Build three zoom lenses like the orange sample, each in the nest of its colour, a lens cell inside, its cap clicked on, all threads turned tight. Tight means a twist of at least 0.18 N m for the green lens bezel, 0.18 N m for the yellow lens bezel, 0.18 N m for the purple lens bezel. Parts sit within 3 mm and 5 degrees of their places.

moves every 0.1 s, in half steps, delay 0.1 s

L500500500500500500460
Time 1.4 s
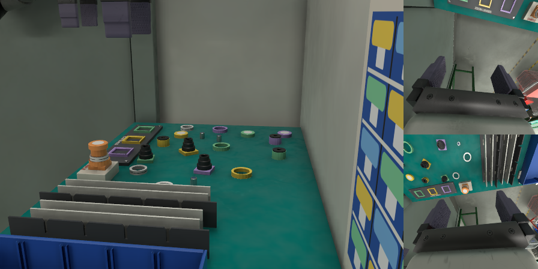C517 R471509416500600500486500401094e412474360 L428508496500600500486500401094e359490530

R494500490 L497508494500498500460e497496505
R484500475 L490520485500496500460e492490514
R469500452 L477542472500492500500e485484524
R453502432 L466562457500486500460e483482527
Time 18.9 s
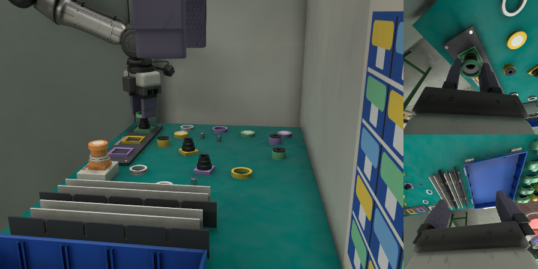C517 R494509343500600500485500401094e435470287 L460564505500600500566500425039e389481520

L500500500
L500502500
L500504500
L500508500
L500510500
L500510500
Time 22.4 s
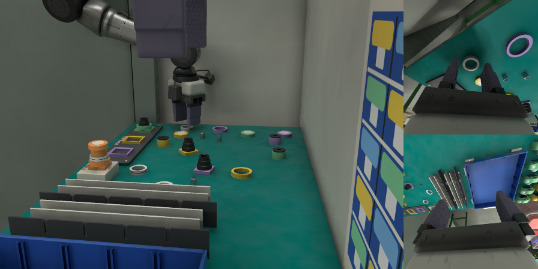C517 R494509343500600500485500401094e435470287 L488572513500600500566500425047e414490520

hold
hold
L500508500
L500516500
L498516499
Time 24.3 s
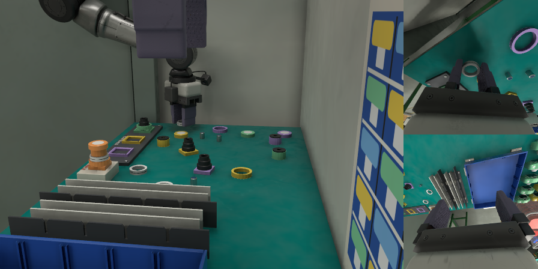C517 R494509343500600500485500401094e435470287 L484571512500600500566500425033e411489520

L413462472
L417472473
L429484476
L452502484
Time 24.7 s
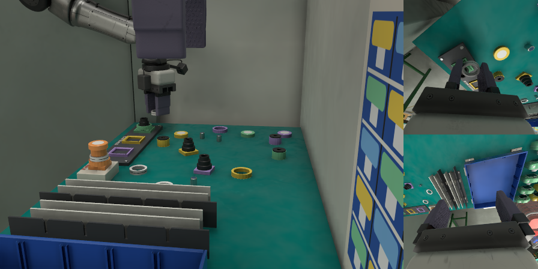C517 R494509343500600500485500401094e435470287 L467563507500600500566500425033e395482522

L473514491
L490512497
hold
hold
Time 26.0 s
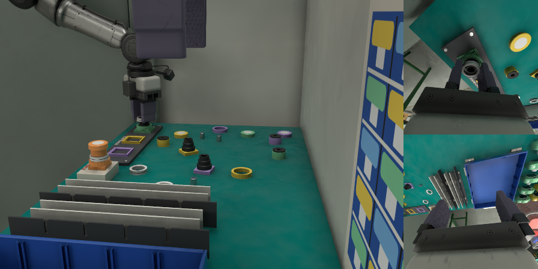C517 R494509343500600500485500401094e435470287 L460567505500600500566500425033e390482520

L502510501
L500512500
L500510500500500500512
hold
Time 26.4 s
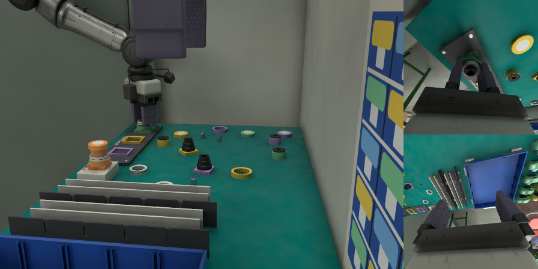C517 R494509343500600500485500401094e435470287 L461569505500600500566500425033e391483519

L500502500
hold
hold
hold
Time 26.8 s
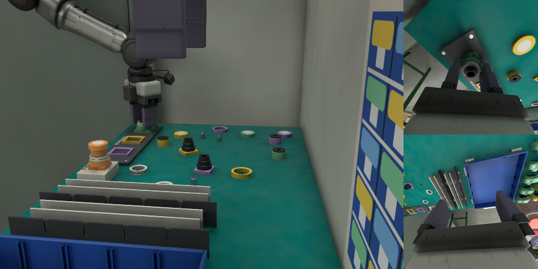C517 R494509343500600500485500401094e435470287 L460570505500600500566500425045e391483519

hold
hold
L500484500
L505468498
L529462492
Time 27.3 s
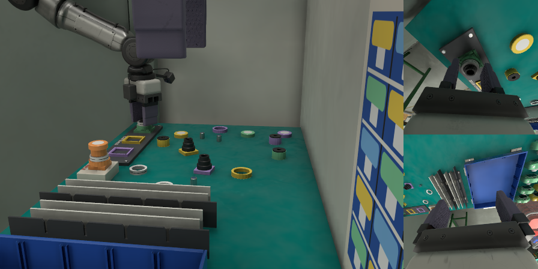C517 R494509343500600500485500401094e435470287 L461568504500600500566500425045e391483519

L559468481500500500480
L587484471
L598504468
L601516467
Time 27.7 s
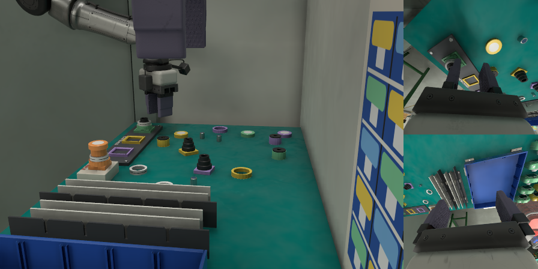C517 R494509343500600500485500401094e435470287 L474563500500600500566500425034e397486519

L596518467
L587518471
L573520477
L549522485
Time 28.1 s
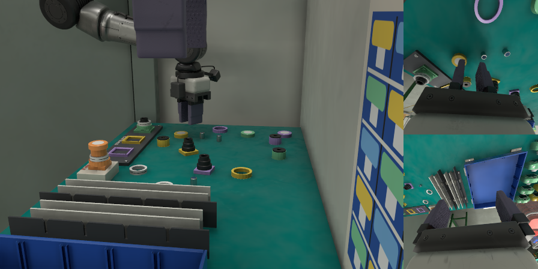C517 R494509343500600500485500401094e435470287 L493567494500600500566500425025e416494512

L528522490
hold
L503504499
hold
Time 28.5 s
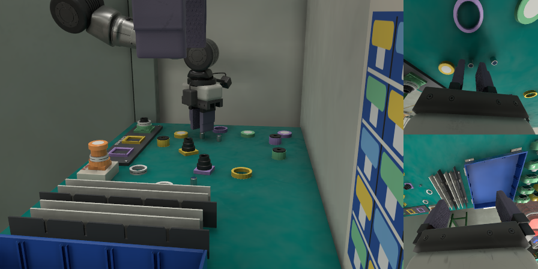C517 R494509343500600500485500401094e435470287 L498570492500600500566500425025e423496508

hold
L500508500
L500516500
L500518500
L500514500500500500482
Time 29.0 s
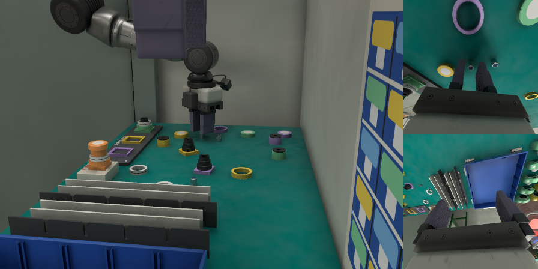C517 R494509343500600500485500401094e435470287 L498572492500600500566500425025e423497508

L500508500
hold
L500502500
hold
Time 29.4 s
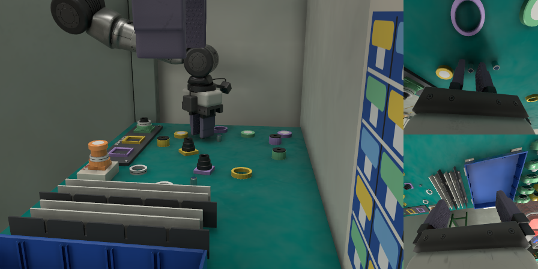C517 R494509343500600500485500401094e435470287 L498574492500600500566500425020e424497507

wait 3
L500500500500500500496
L500500500500500500504
hold
hold
L495486502
L484472505
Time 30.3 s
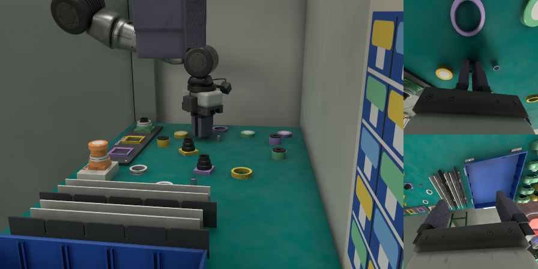C517 R494509343500600500485500401094e435470287 L498574492500600500566500425011e424497507

L459466514
L434468522
L415472528e421468542
L409474531
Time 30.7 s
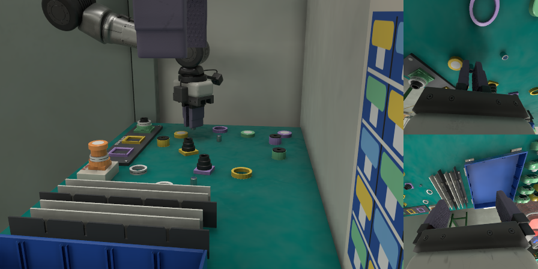C517 R494509343500600500485500401094e435470287 L491568495500600500566500425011e415494511

L409474531
L408476529
L418482527
L432490523
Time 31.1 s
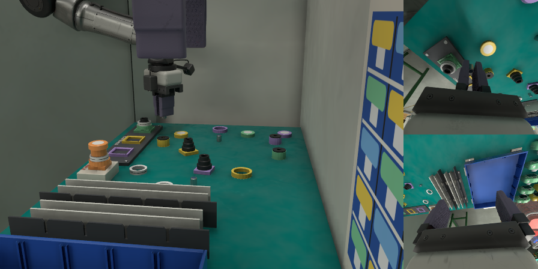C517 R494509343500600500485500401094e435470287 L472562501500600500566500425011e398486519

L453500516
L471508508
L489508503
hold
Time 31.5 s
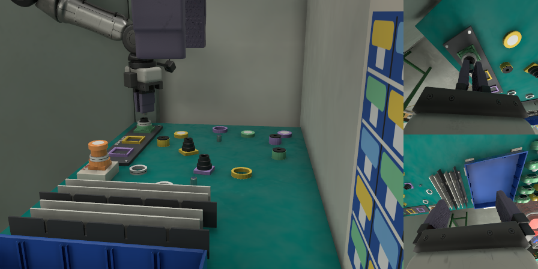C517 R494509343500600500485500401094e435470287 L461561505500600500566500425011e389480522

hold
hold
hold
L500504500
L500508500
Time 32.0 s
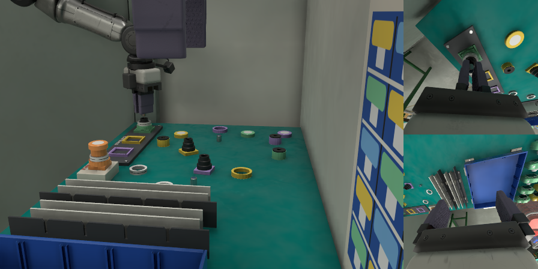C517 R494509343500600500485500401094e435470287 L461562505500600500566500425011e389480521

L501510498
L500508500
L500508500
L500508500
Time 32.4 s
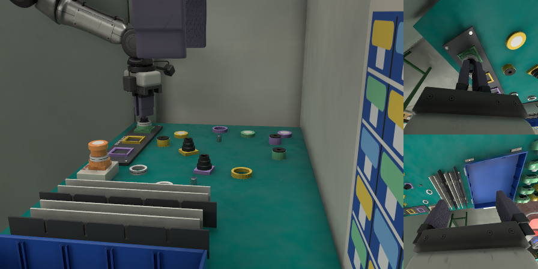C517 R494509343500600500485500401094e435470287 L461564505500600500566500425011e389481521

L500508500
L500508500500500500511
hold
hold
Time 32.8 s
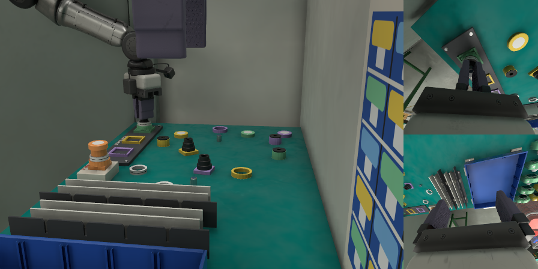C517 R494509343500600500485500401094e435470287 L461566505500600500566500425011e390482520

hold
hold
hold
L500500500
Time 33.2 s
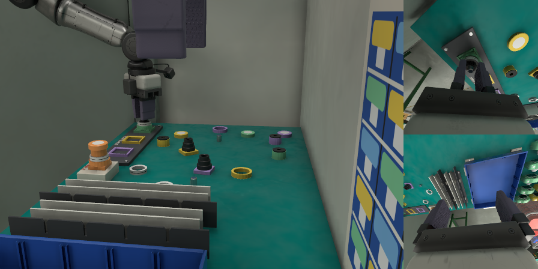C517 R494509343500600500485500401094e435470287 L461566505500600500566500425022e390482520

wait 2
L504484497
L514470491500502500521
L542474477500508500500
L570488457500512500500
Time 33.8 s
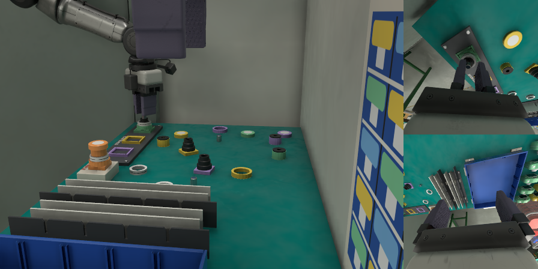C517 R494509343500600500485500401094e435470287 L462562504500600500565500424022e390481521

L591498444500514500500
L594504441500516500500
L596506442500518500500
L595508444500520500500
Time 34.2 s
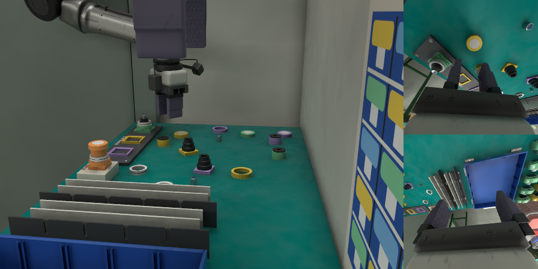C517 R494509343500600500485500401094e435470287 L481562492500600500556500417041e404489517

L596508442500520500500
L594506441500520500500
L596506442500518500500
L596506442500518500500
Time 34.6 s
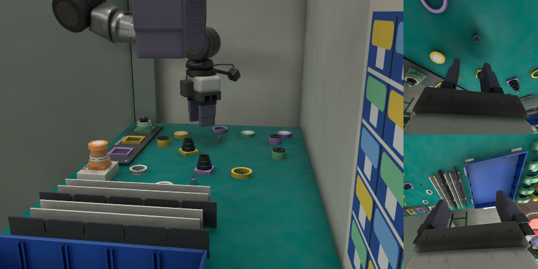C517 R494509343500600500485500401094e435470287 L501563480500600500544500410043e424496509

L595506444498520499500
L593506443498520499500
L593508443500518500500
L593508443501516498500
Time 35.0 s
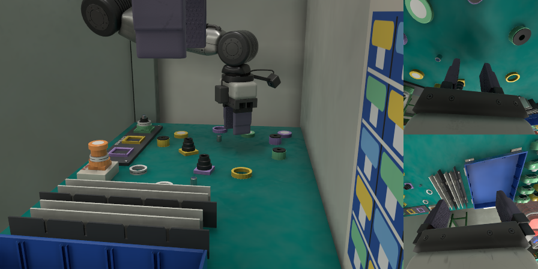C517 R494509343500600500485500401094e435470287 L520565468500600500531500405043e444498499

L585508445501514498500
L571510456500512500500
L549516471500508500500
L529518484500506500500
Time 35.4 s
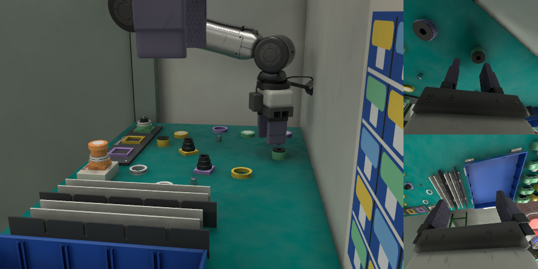C517 R494509343500600500485500401094e435470287 L537567458500600500521500402043e463495486

L510514494
hold
L500500500
hold
hold
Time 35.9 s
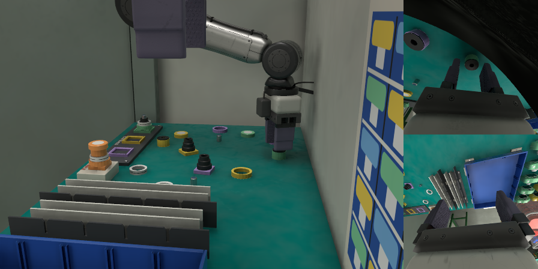C517 R494509343500600500485500401094e435470287 L539570457500600500519500402043e468494482

L501512498
L501522498
L501524498
L500520500500500500479
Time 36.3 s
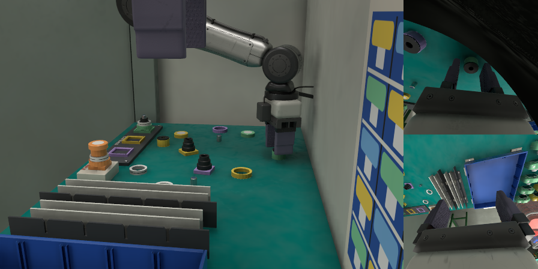C517 R494509343500600500485500401094e435470287 L540573456500600500519500402043e469493481

L499512502
L502506501
hold
hold
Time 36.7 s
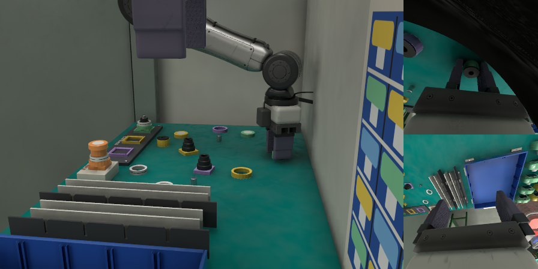C517 R494509343500600500485500401094e435470287 L540575456500600500519500402029e470493479

hold
hold
L500500500500500500492
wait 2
L491486504500494500500
L481474510501488498500
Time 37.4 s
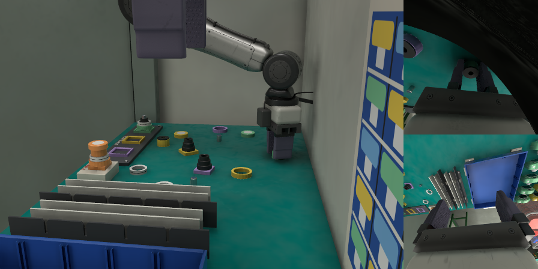C517 R494509343500600500485500401094e435470287 L540575456500600500520500402028e470493479

L459474526500480500500
L440478536500472500500
L429484544500464500500e420520553
L427488545500462500500
